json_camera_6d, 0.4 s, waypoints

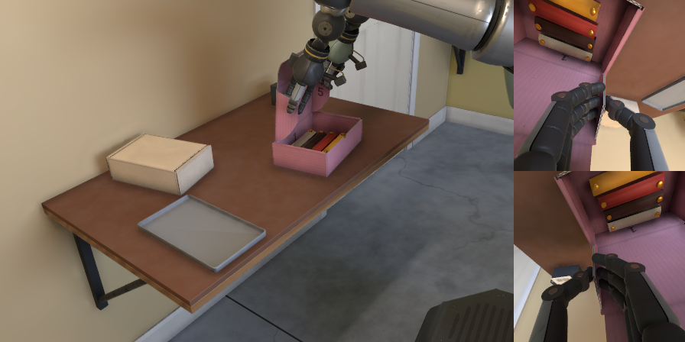R 194 -257 1463, -26 66 70, -72 35 -60, 0, tips 0 -13 143, 23 -1 144, 0 2 144, -23 3 146. L 92 -169 1328, -32 73 60, -28 53 -80, 0, tips 0 11 143, 23 -1 144, 0 -4 145, -23 -6 145. Base. Camera 695, -8 -87 -49
{"right": {"position": [0.194, -0.257, 1.463], "rotation": [0.645, 0.660, -0.384, -0.717, 0.350, -0.603], "gripper": 0.000, "thumb": [0.000, -0.013, 0.143], "index": [0.023, -0.001, 0.144], "middle": [0.000, 0.002, 0.144], "ring": [-0.023, 0.003, 0.146]}, "left": {"position": [0.092, -0.169, 1.328], "rotation": [0.906, 0.423, -0.033, -0.278, 0.532, -0.800], "gripper": 0.000, "thumb": [0.000, 0.011, 0.143], "index": [0.023, -0.001, 0.144], "middle": [0.000, -0.004, 0.145], "ring": [-0.023, -0.006, 0.145]}, "base": [0.000, 0.000, 0.000]}

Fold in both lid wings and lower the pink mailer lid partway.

{"right": {"position": [0.219, -0.229, 1.462], "rotation": [0.546, 0.772, -0.325, -0.739, 0.262, -0.621], "gripper": 0.000, "thumb": [0.000, 0.008, 0.132], "index": [0.023, -0.009, 0.139], "middle": [0.000, -0.009, 0.138], "ring": [-0.023, -0.012, 0.139]}, "left": {"position": [0.115, -0.142, 1.328], "rotation": [0.864, 0.491, 0.107, -0.248, 0.600, -0.761], "gripper": 0.000, "thumb": [0.000, -0.011, 0.131], "index": [0.023, 0.007, 0.140], "middle": [0.000, 0.009, 0.139], "ring": [-0.023, 0.007, 0.140]}, "base": [0.000, 0.000, 0.000]}
